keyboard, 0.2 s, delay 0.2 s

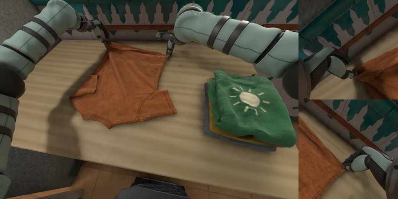R 71 313 464, -20 98 8, 15 -5 99, 0, tips 13 38 104, 18 44 106, 3 39 106. L -242 278 564, 23 96 14, -15 18 -97, 31, tips 14 -17 105, 18 -60 105, 4 -61 105. Base. Head 10 33. Camera 1124, -6 83 55, 100 7 0

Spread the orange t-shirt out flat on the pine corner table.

R> d1 w1 z16 thumb -3 -37 11 index 2 29 7 middle -1 24 4 L> d4 f4 s2 x2 thumb -2 -1 0
